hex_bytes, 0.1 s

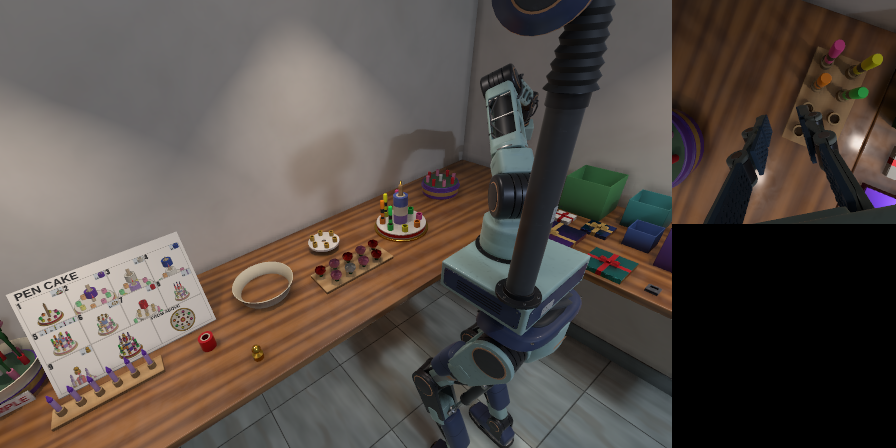R 685 598 1334, 11 95 28, 94 -1 -35, 34. Base. Camera 773, -6 53 85, 99 11 0

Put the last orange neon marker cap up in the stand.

8858E385E7EE807848C04800800800
